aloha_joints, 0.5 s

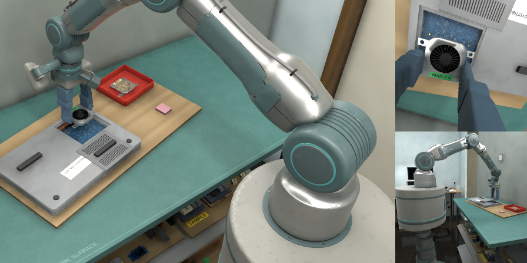R joints -11 59 77 7 44 -7, 672 144 873, -3 8 -100, -22 97 9, 55. Torso joints 264. Base. Camera -282 661 1818, 51 -53 -67, -66 -75 9
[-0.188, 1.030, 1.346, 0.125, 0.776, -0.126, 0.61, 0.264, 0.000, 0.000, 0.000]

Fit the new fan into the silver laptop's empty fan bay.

[-0.187, 1.079, 1.335, 0.129, 0.756, -0.122, 0.57, 0.264, 0.000, 0.000, 0.000]
